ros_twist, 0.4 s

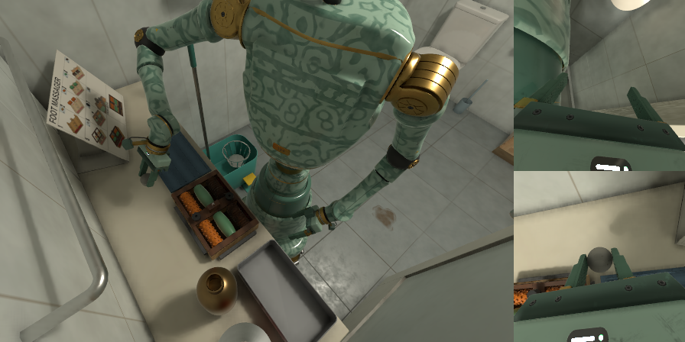R 413 -348 891, 52 -16 -84, -28 -96 1, 43. L 175 135 635, 46 -61 -64, 89 29 36, 110. Base. Camera 618 162 1606, -50 -25 -83, -53 85 6

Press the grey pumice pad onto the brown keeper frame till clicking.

right_twist: {linear: {x: -0.066, y: 0.233, z: 0.000}, angular: {x: -0.01, y: 0.00, z: 0.41}}
right_gripper: {position: 0.030}
left_twist: {linear: {x: 0.000, y: 0.000, z: 0.000}, angular: {x: 0.00, y: 0.00, z: 0.00}}
left_gripper: {position: 0.110}
cmd_vel: {linear: {x: 0.000, y: 0.000}, angular: {z: 0.000}}
